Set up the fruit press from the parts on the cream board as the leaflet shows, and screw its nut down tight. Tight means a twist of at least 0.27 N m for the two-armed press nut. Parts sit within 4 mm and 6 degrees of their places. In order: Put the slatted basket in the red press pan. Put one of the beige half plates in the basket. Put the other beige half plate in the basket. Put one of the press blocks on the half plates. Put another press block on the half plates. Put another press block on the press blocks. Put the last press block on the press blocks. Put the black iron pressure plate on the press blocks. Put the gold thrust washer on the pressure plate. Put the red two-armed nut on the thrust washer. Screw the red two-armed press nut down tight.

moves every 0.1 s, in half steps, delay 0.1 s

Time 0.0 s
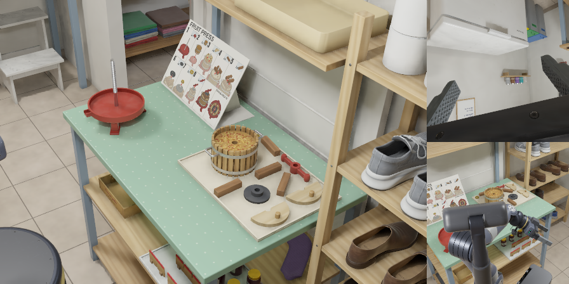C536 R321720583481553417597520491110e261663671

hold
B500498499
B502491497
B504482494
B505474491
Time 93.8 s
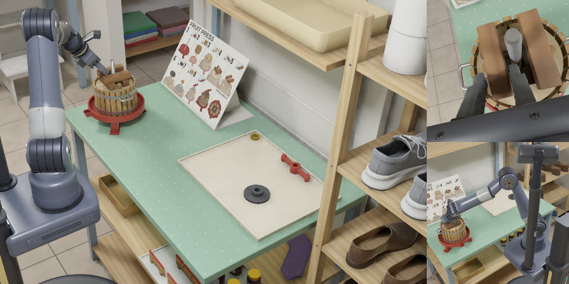C536 R403758720550580532554500416032e380669627

R497488494
R485472488
R480460478
R486452466
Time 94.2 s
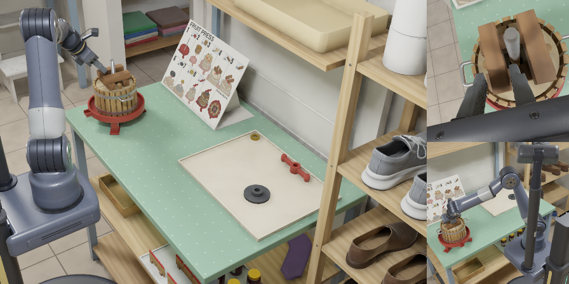C536 R401754718550580532554500416032e379668625

R505454450
R535462433
R558474424500502500500
R573486421
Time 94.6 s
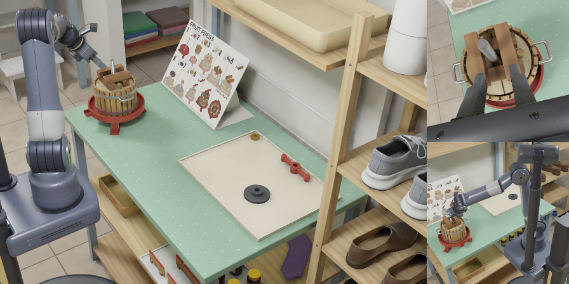C536 R405745706550580532554500416032e381663613

R578496426
R582504426500502498500
R582506428
R584508431
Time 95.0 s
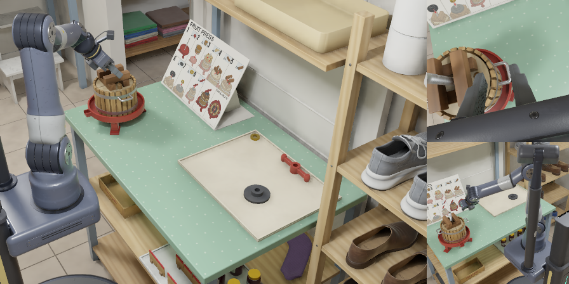C536 R422745690551580532553500415032e384660598

R586512431500502498526
R586516433
R584516433
R586518433
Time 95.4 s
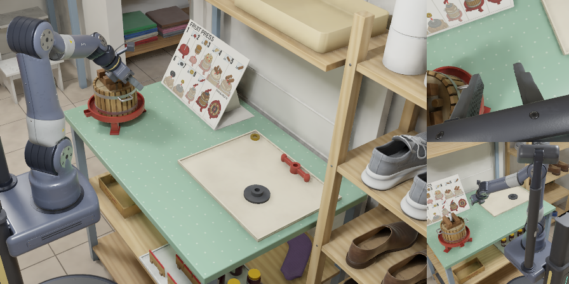C536 R441748676551580532553500415047e384659589

R585520435500502498500
R585522435
R585524435498502498500
R585524435
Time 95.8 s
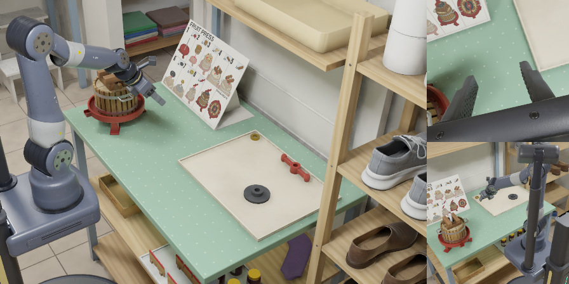C536 R459753661551580532552501415058e384659588

R585526435
R583528435
R583530435500502498500
R583532435
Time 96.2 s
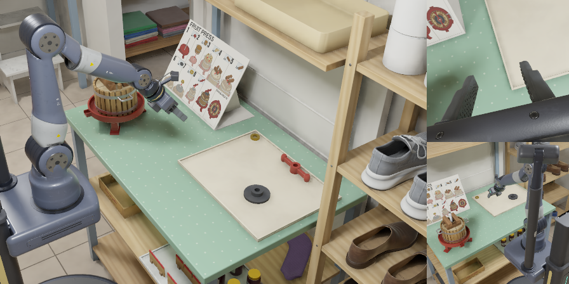C536 R477759648552580532552501415058e391660591

R583536435498502498500
R581538434
R580538434
R578542432
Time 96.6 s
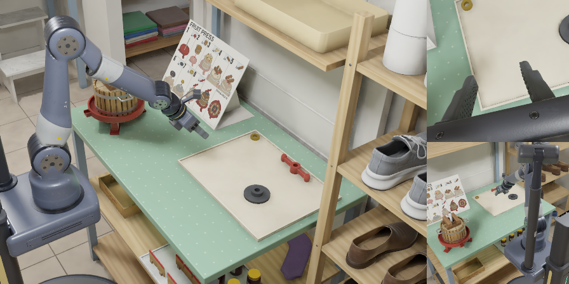C536 R495767634552579531551500414058e404662594

R574544433
R574544433498502500500
R572544433
R570546433
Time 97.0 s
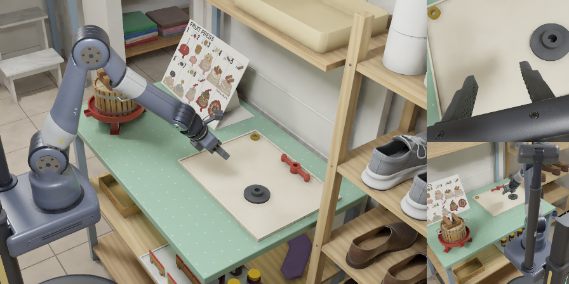C536 R514778618552579531551500414058e425670591

R568546431
R566546433
R557540442
R543528456
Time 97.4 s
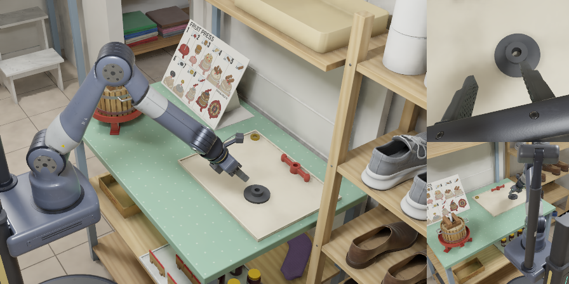C536 R527787605552579531551500414058e437677586

R525516473
R509506489
hold
R498498500
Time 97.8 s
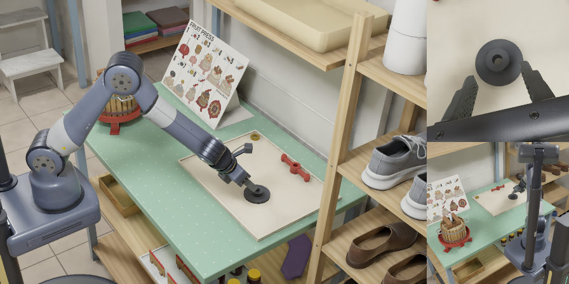C536 R532790600553579531551500414058e443682583

hold
hold
hold
R496498502
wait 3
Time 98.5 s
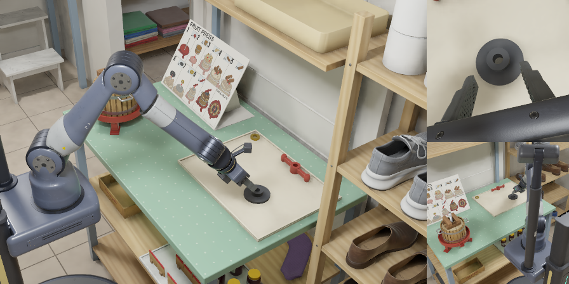C536 R531790600553579531551500414058e442681583

R511516507
R524534517
R530546519
R530542517
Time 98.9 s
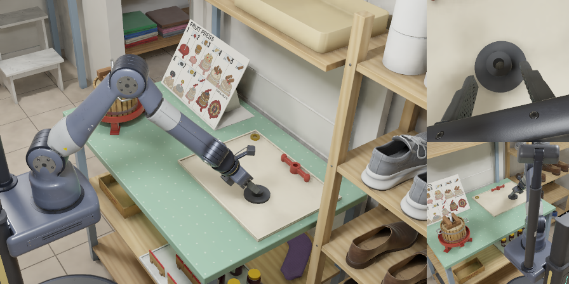C536 R535795603553579531551500414058e446685584

R525534515
R517524510500500498500
R508512505
R502504502500500500460
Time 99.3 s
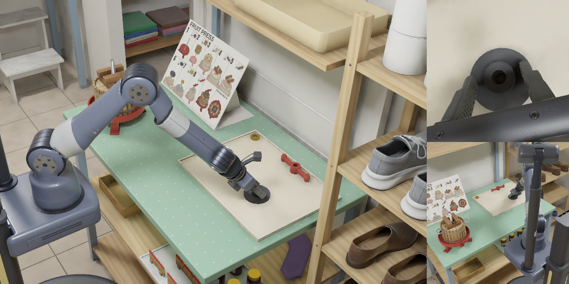C536 R540802605553579531551500414058e453692586

R500500502500500500460
R500500500500500500460
R498500500500500500460
R498500500500500500490
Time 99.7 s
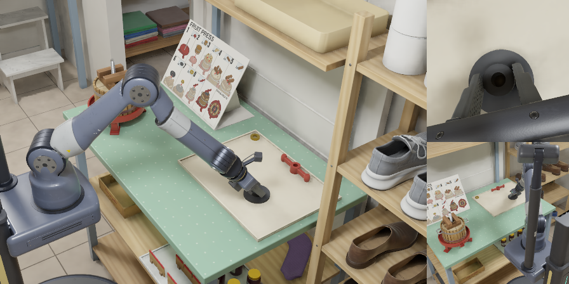C536 R540803606553579531551500414040e453692586

R498500500500500500490
R498500500500500500490
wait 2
R496480500
R492456503
R480434516500498498500
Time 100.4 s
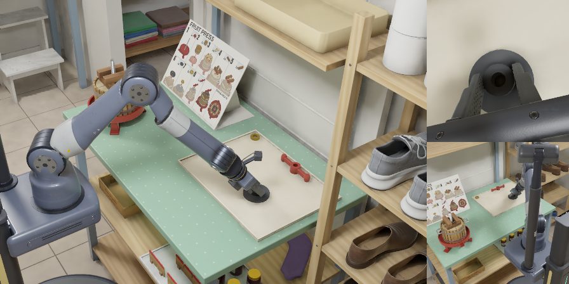C536 R540800606553579531551500414040e453692586

R464424532500496498500
R447428547500494498500
R433436557500490500500
R425442564500488500500
